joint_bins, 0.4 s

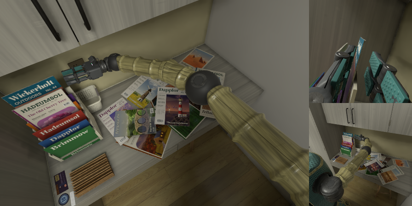R joints 87 2 64 33 36 -68 71, 1002 213 374, -5 99 12, 100 5 -4, 28. Torso joints 724. Base. Camera 340 66 909, 52 -20 -83, -46 -89 -7

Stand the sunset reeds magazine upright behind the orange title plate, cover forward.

142 143 112 144 116 131 136 125 128 128 128 128
